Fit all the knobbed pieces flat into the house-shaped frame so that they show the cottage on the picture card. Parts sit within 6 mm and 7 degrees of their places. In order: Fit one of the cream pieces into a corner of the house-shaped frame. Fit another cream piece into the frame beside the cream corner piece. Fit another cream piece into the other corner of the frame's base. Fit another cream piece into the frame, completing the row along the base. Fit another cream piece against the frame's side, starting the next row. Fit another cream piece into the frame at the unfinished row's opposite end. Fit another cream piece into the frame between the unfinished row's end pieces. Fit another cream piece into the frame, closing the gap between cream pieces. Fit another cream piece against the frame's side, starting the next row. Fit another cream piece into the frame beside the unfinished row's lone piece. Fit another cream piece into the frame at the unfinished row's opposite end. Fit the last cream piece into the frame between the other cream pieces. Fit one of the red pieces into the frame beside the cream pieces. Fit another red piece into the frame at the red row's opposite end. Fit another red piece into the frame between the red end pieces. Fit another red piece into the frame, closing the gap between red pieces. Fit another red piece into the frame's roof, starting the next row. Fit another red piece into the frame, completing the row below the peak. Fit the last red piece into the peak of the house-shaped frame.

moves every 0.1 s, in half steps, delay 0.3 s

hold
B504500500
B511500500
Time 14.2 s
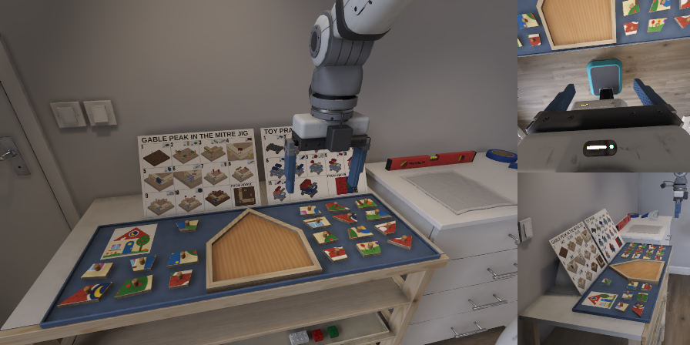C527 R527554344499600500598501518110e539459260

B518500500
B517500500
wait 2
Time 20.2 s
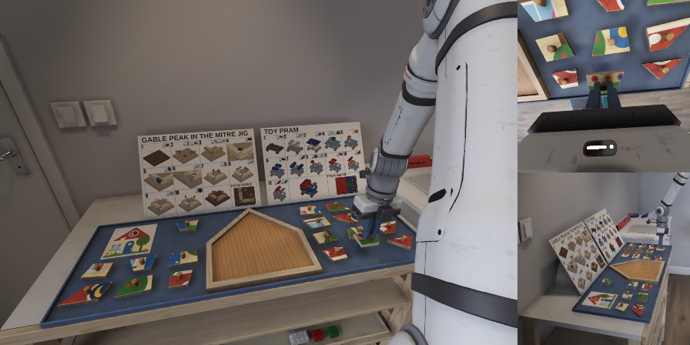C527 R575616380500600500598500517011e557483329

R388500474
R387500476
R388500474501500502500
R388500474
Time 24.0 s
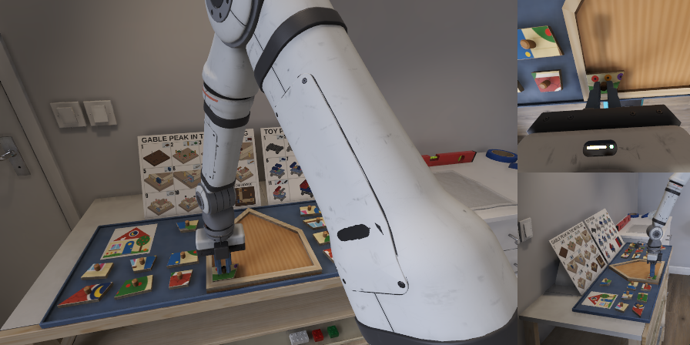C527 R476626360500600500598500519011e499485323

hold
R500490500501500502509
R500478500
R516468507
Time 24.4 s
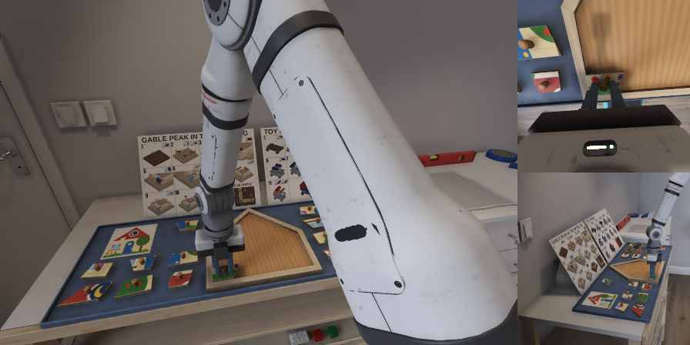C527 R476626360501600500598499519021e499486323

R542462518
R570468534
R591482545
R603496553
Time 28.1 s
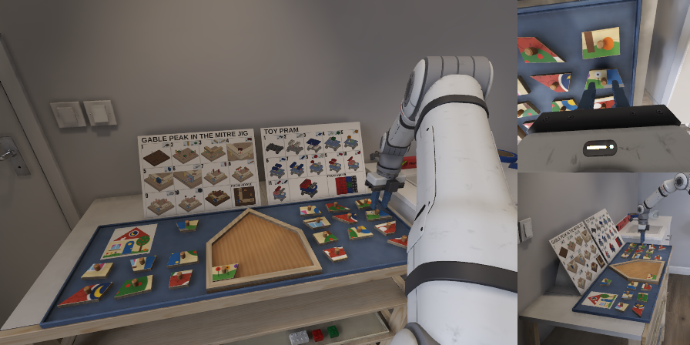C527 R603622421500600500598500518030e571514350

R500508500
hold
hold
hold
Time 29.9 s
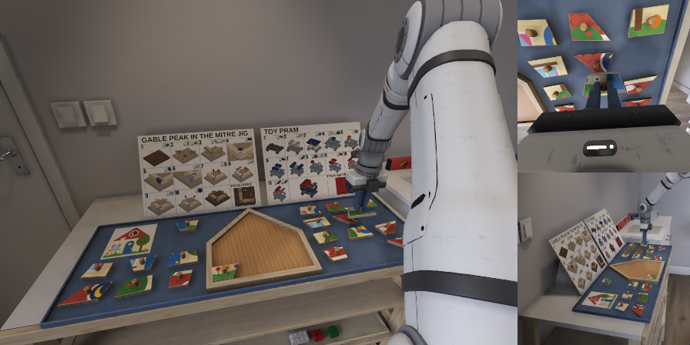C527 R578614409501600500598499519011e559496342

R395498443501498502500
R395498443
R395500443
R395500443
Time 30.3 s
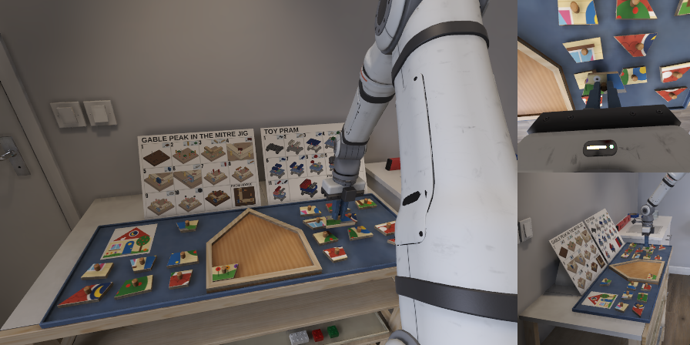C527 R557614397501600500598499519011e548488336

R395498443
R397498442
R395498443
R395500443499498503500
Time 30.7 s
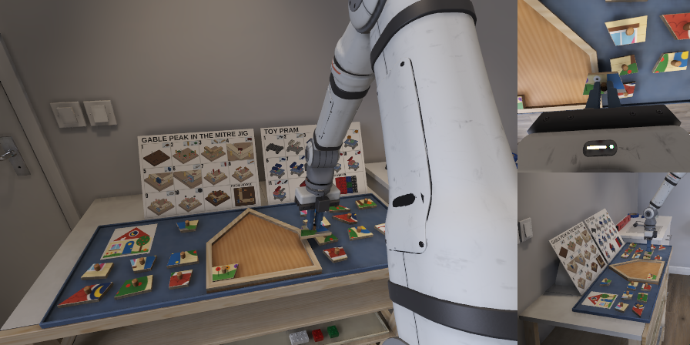C527 R536614386501600501598499520011e537482331

R395500443
R397500442
R403500446
R412502453
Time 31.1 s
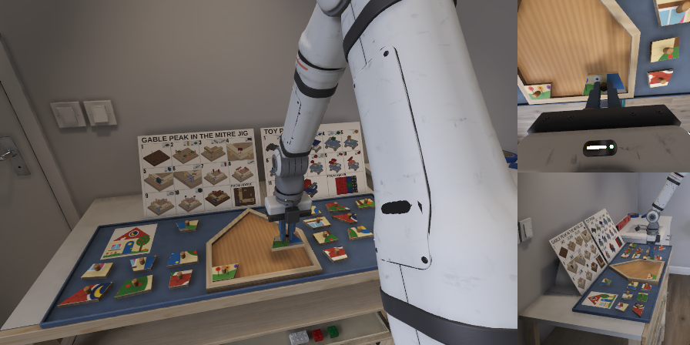C527 R515614375500600500598500520011e526478325

R437508467
R464514480
R486516493
R496516500
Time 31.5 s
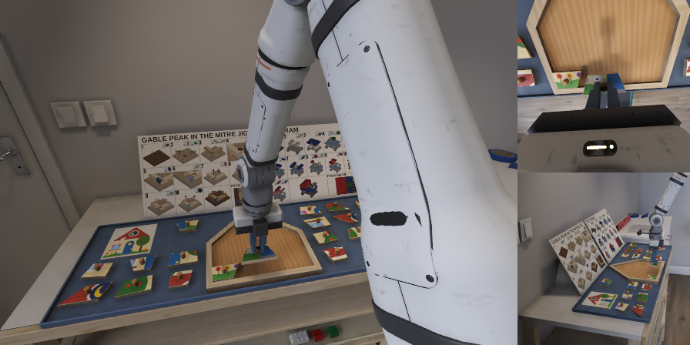C527 R496614365500600500598500521011e516477320

R498510501
R500506500
hold
hold
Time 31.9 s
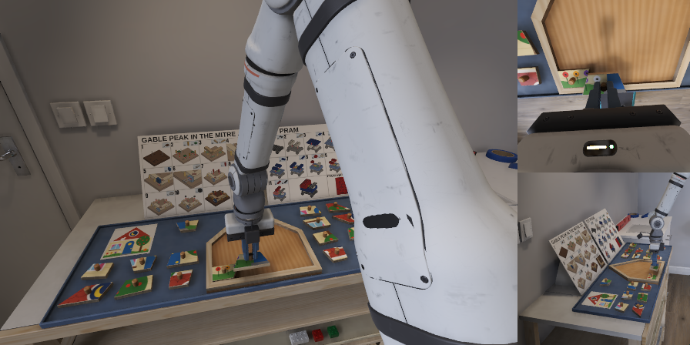C527 R493617363500600500598500521011e512478320

hold
R501512502
R499524503
R499530503
R498526501
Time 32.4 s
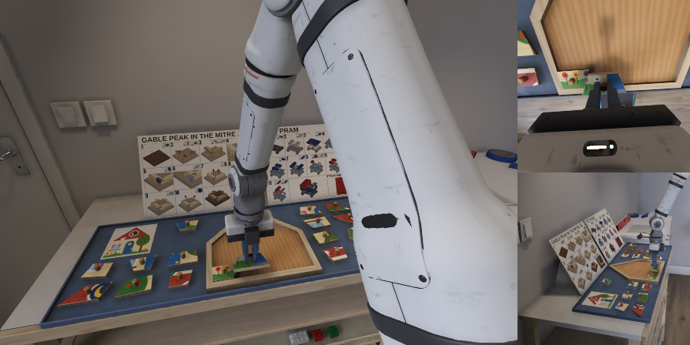C527 R493618363500600500598500520011e512479321

R501520497
R499514496
R499510498
R499508498
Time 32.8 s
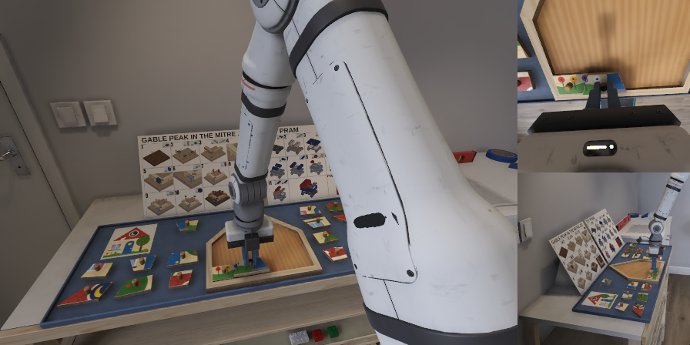C527 R493624363500600500598500520011e510482325

hold
hold
R500504500500500500515
R500504500500500500510
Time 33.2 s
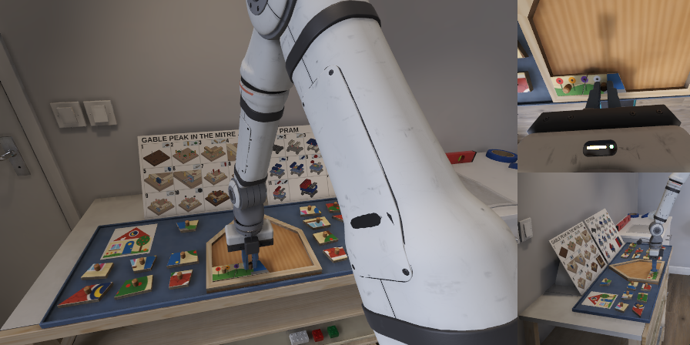C527 R493625363500600500598500520011e509484326

hold
R500500500
R502490499500500500509
R502478499
R513466510
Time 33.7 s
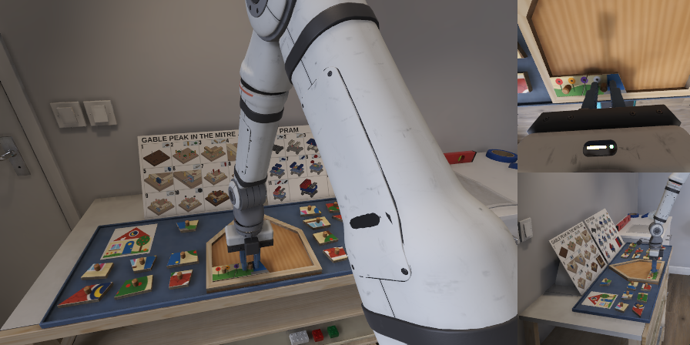C527 R493626363500600500598500520021e509484327

R536460526
R564466547
R585482561
R595496570
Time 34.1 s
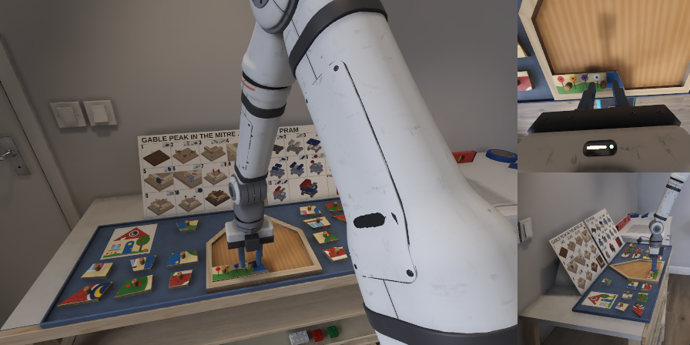C527 R494622364500600500598500520030e511482324

R600500572
R600500572
R599500570
R599502570
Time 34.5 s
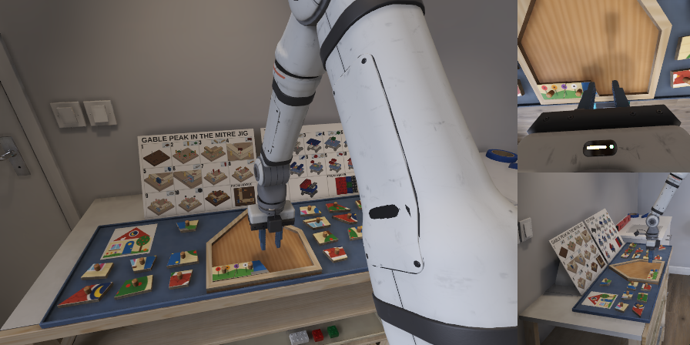C527 R511618376499600500598501520030e524482329

R600502572
R600500572
R598500573
R599500570
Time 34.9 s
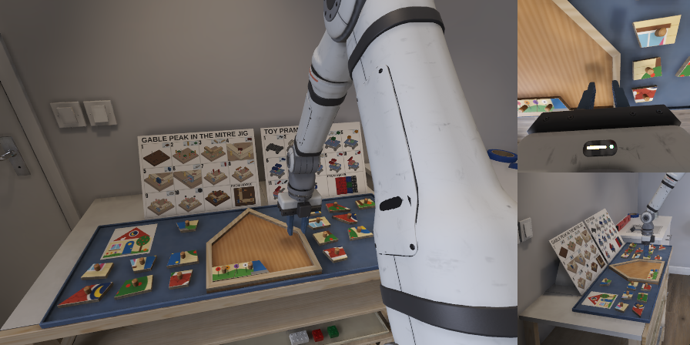C527 R529618389499600500598501521030e532485334

R600500572
R600500572501500497500
R598502573
R597502571
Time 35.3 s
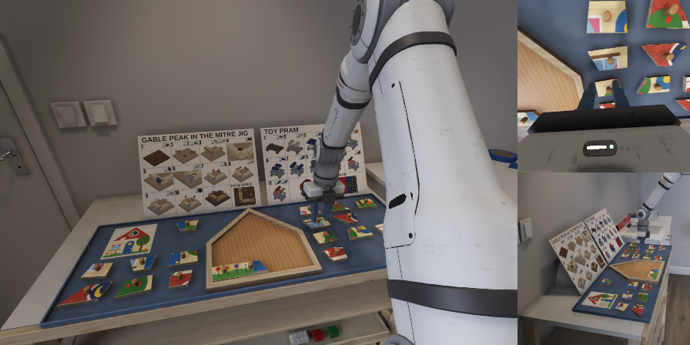C527 R549618403499600500598501521030e543491341

R599500570
R599500570
R600500572
R595502570
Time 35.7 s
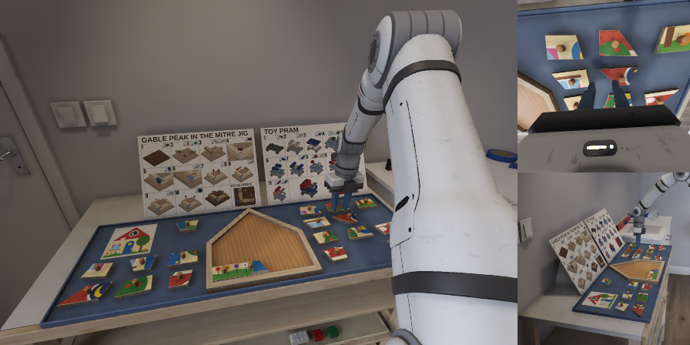C527 R571618419500600500598500521030e556504349

R591504565
R570510550
R545514531
R521514515
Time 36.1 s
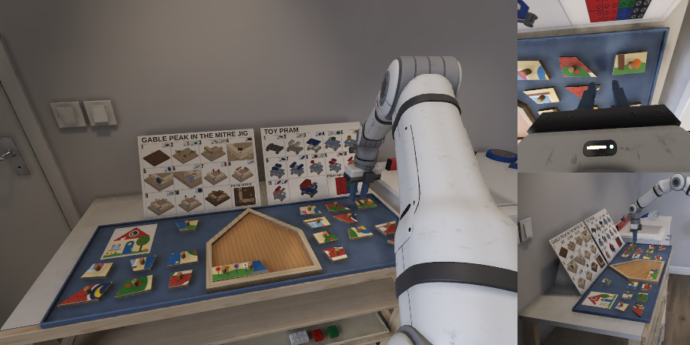C527 R591618433500600500598500521030e566520355

R507508508
hold
R501500502
hold
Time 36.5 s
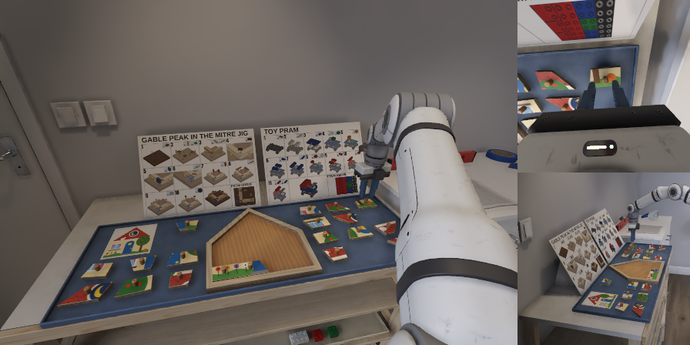C527 R599620438500600500598500521030e569529357

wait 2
R501510497
R501520497
R501530497
R500528500500500500470
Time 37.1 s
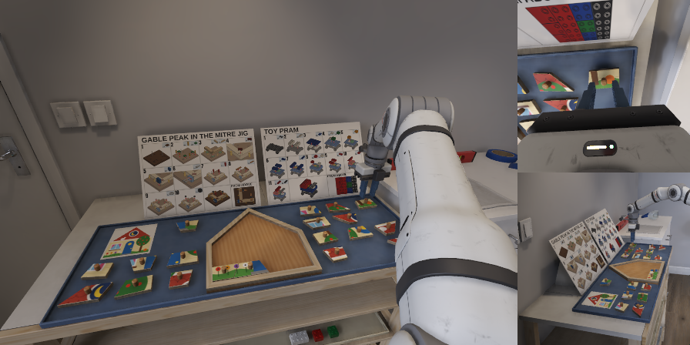C527 R600621439500600500598500521030e569530357

R500518500
R500508500
hold
hold
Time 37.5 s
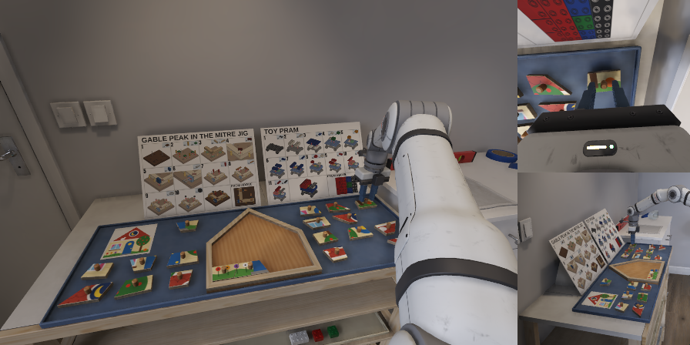C527 R600626439500600500598500521030e570532358

hold
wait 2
R502488499
R499472498
R488446487
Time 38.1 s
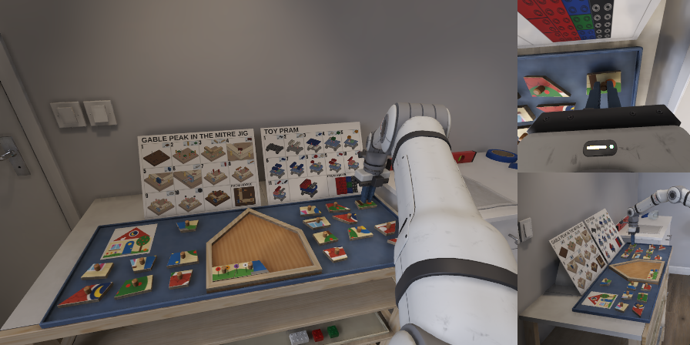C527 R600627439500600500598500521011e570533358

R472432473
R446440451
R427466430
R413488418498502501500
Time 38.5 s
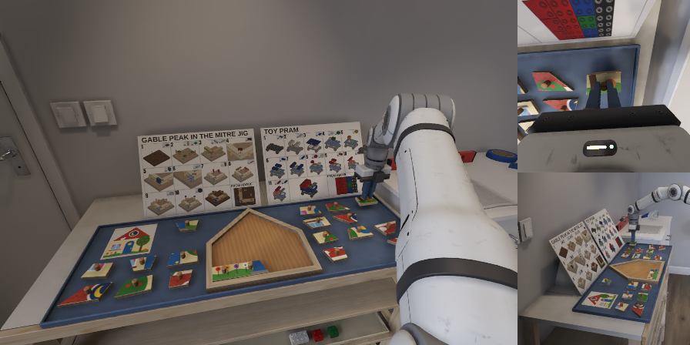C527 R599620437500600501598500521011e569529357

R412494415
R413498417
R413498417
R413498417
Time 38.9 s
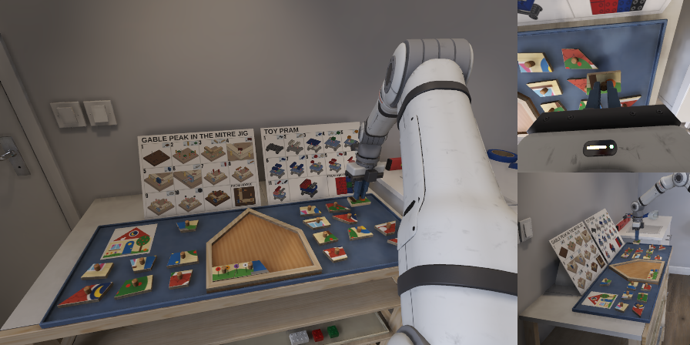C527 R584614424500600501598500520011e562508349

R413498417
R413498417
R413498417500502500500
R413498417
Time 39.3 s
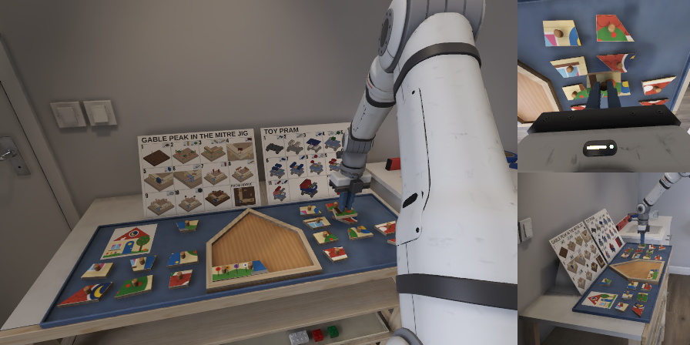C527 R566614407500600500598500520011e553494341

R414498416
R414500416
R413500418499502503500
R417500423
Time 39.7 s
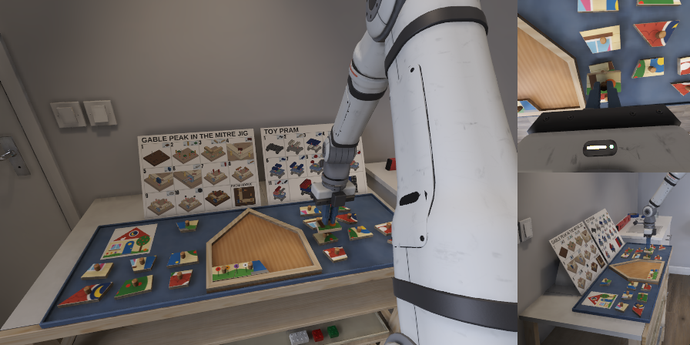C527 R549614390501600501598499519011e544484333

R427502432
R450506451
R469512471
R487516488
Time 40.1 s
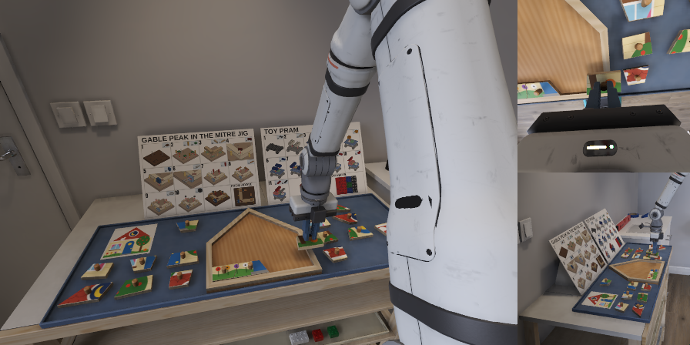C527 R532614375500600500598499518011e535478325

R496516495
R500510500
R502506499
hold
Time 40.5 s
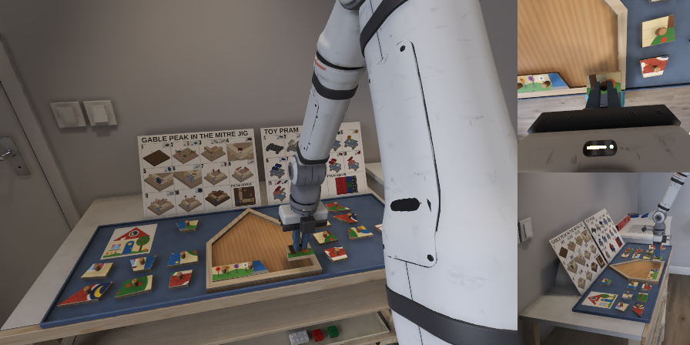C527 R526616369500600500598500518011e530477324

hold
hold
R501512502
R501524502
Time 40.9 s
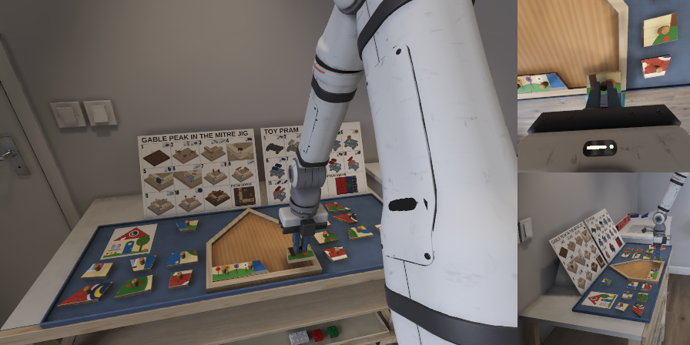C527 R526618369500600500598500518011e530478325

R500530500
R501526497
R501520497
R504514499
R502510499
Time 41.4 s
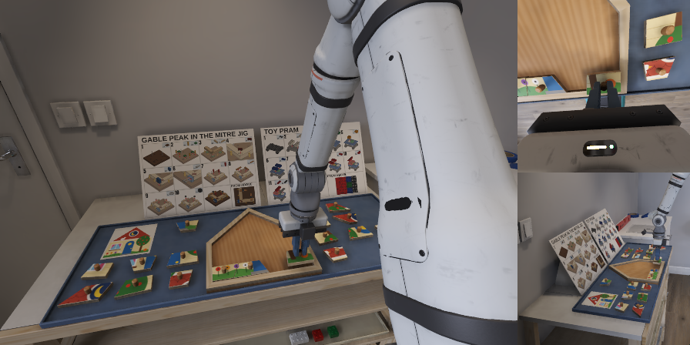C527 R526622369500600500598500518011e530480328

R500508500
hold
R500502500
hold
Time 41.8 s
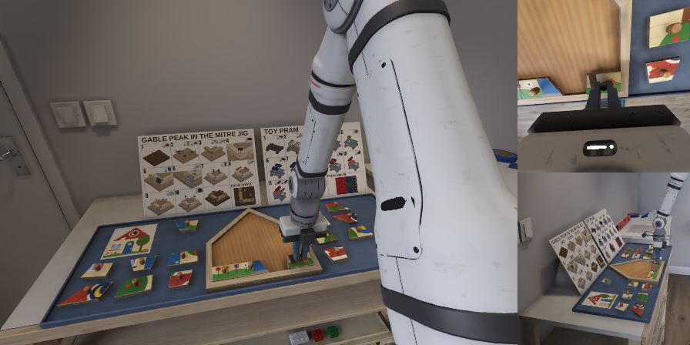C527 R527625369500600500598500518011e530482331

hold
R500502500500500500514
R500502500500500500510
hold
hold
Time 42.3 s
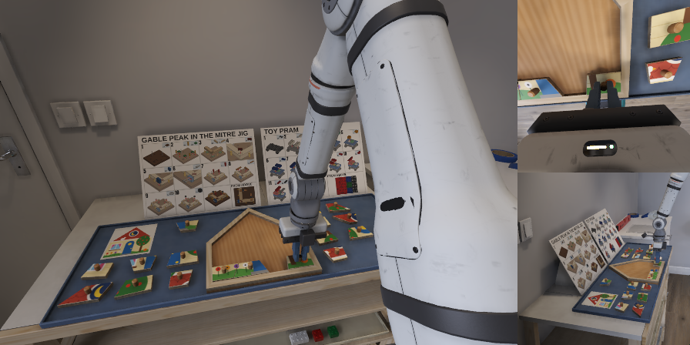C527 R526625369500600500598500518011e530483331

R500494500500500500509
R500482500
R489470504
R467462515
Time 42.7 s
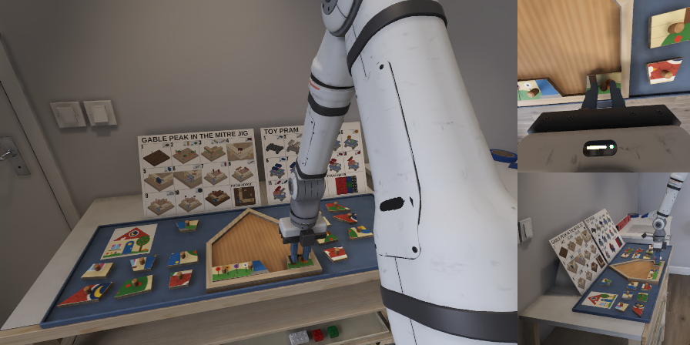C527 R526625369500600500598500518025e530483331

R440470527
R414484539
R401496544
R396500546
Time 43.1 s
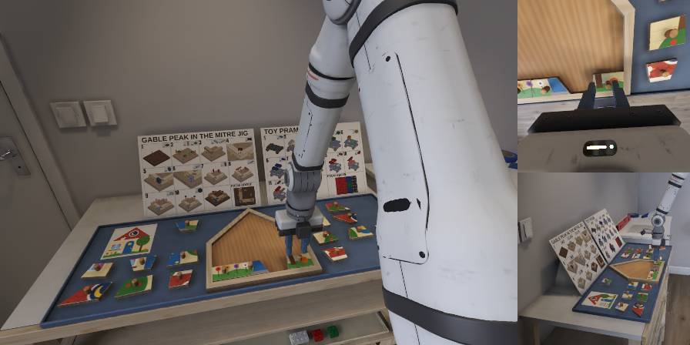C527 R522620371500600500598500518030e529480328

R398502546
R398502546
R398500546
R398500546
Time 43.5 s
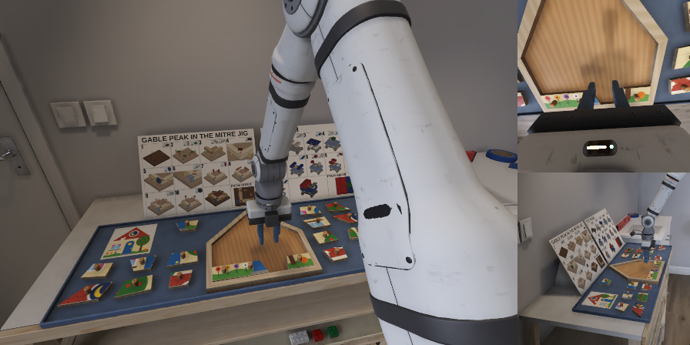C527 R503619380501600500598500518030e519483329

R398500546
R398502546
R398500546
R398500546
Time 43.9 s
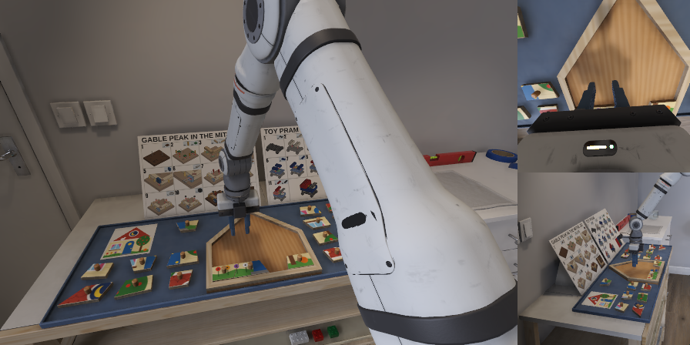C527 R482619389500600500598500518030e508490333

R398500546
R398502546
R403504543
R411506540
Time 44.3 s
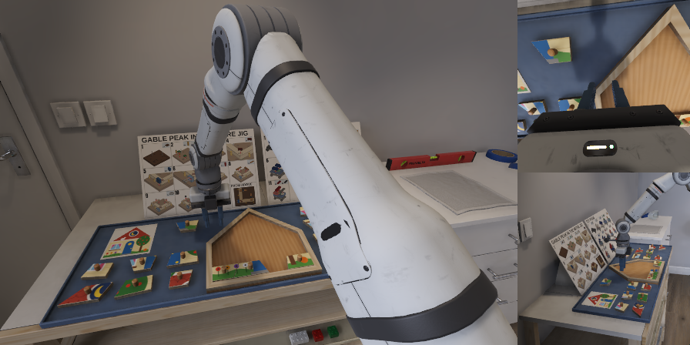C527 R462619398500600500598500518030e497499336

R431510532
R458512519
R481512507
R493506503
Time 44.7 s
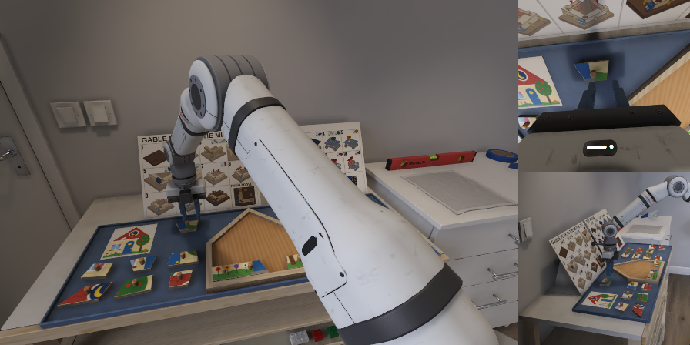C527 R443619407500600499598500518030e488512340

hold
hold
R500500500
hold
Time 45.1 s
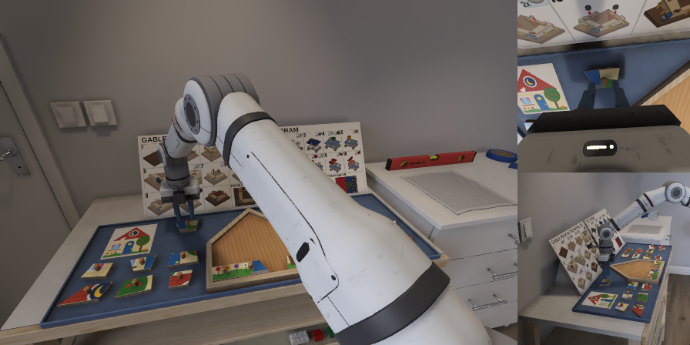C527 R439621409500600500598500518030e484519341

hold
R503508501
R503518501
R503526501
R503524501500500500470
R502518499
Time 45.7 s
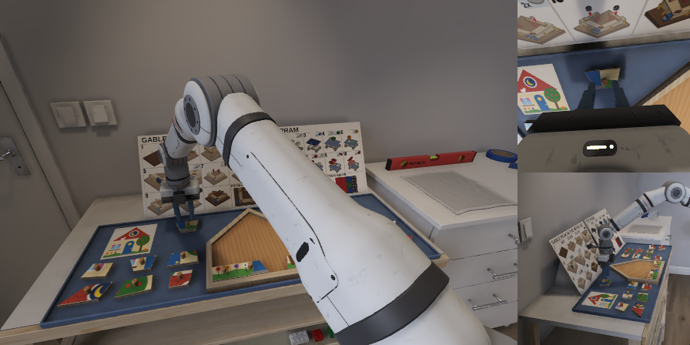C527 R439623409500600500598500518030e484520342

hold
hold
hold
R500500500
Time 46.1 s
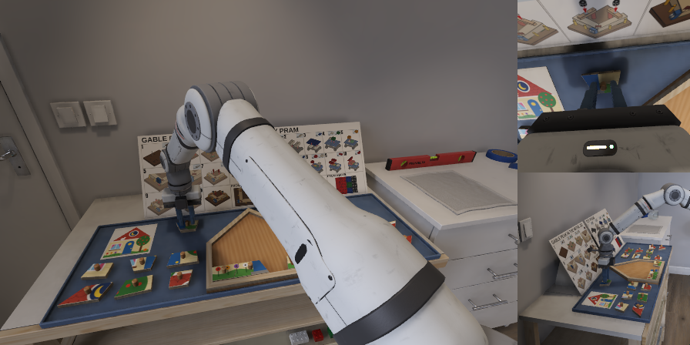C527 R440627409500600500598500518020e484522343

R500500500
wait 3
R500488500
R502472499
R512448493
R527436482
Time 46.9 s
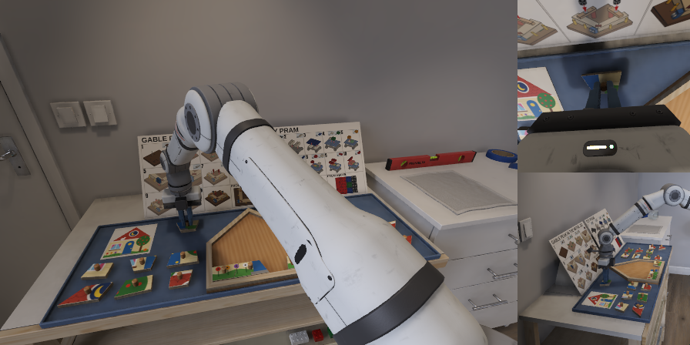C527 R439627409500600500598500518011e484522343

R554444468
R578464453
R594484445
R597492441
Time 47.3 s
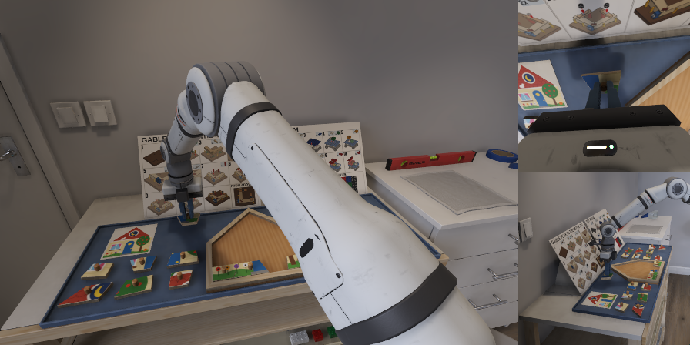C527 R445616406500600500598500518011e488510339

R598498439
R597498441
R597498441
R597498441
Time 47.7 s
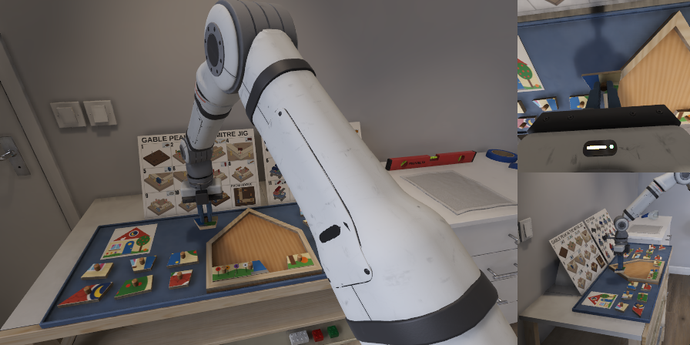C527 R461614396500600500598500518011e496498335

R599500441
R597498441
R597498441
R596498444
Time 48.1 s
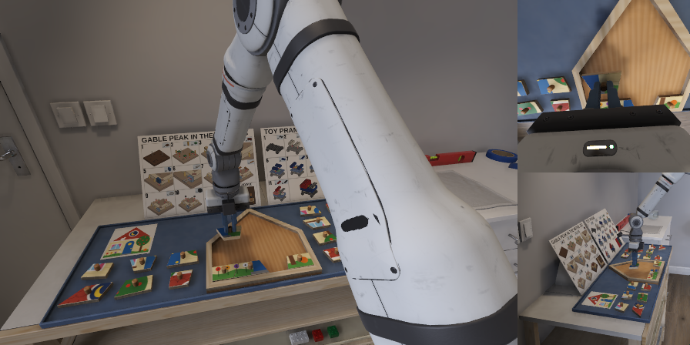C527 R480614384500600500598500518011e506487329

R590500446
R578502453
R554508468
R531512481
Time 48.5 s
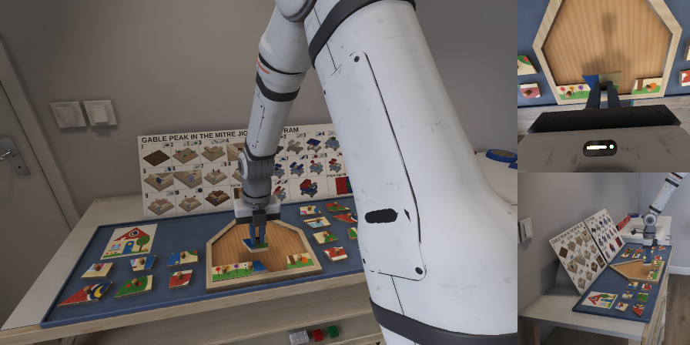C527 R500614373500600500598500518011e516480324

R514516492
R505516496
R500512500500502500500
hold
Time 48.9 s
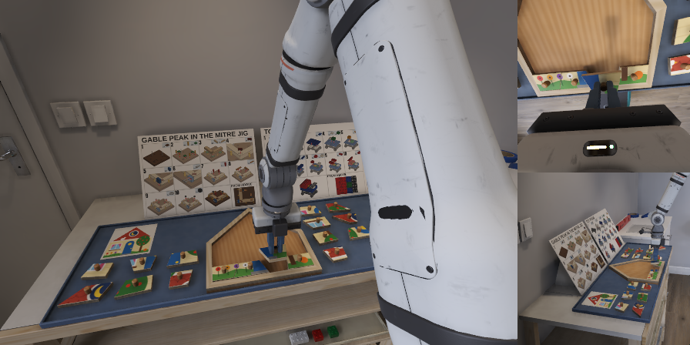C527 R510616366500600500598500518011e521477322

hold
R500500500
hold
hold
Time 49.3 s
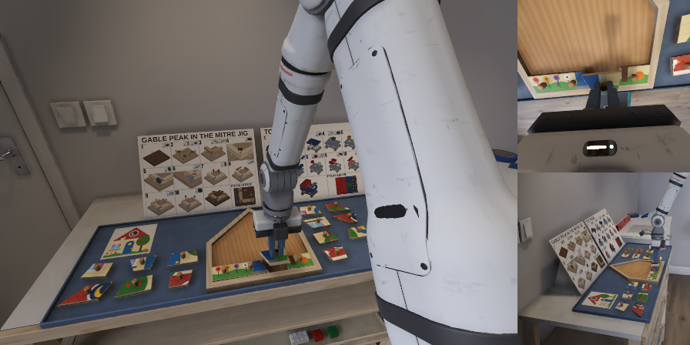C527 R510618366500600500599500517011e521478324

R500512500
R500522500
R500530500
R501526497
R501520497
R501514497
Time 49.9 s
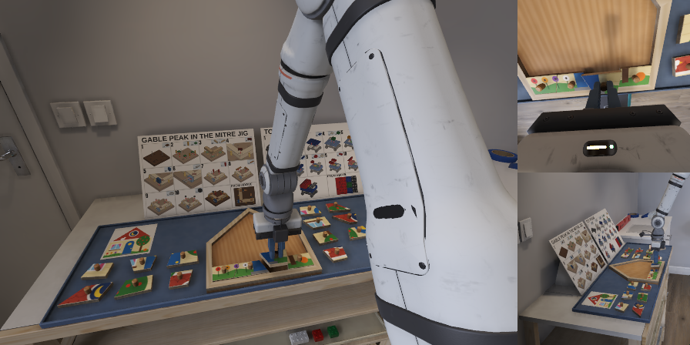C527 R510620366500600500599500517011e521480325

R500510500
R500508500
hold
hold
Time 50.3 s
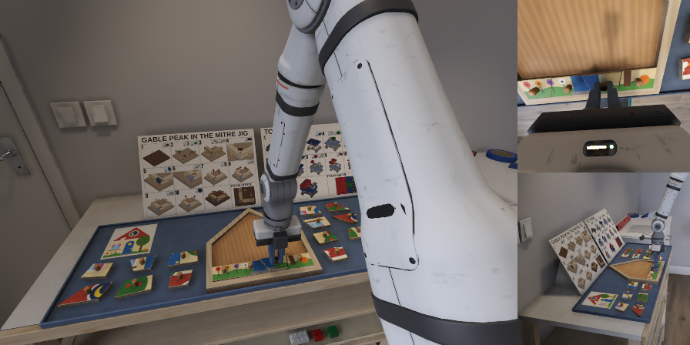C527 R510625366500600500599500517011e520482329

hold
R499500498500500500514
R500500500500500500510
hold
R500500500
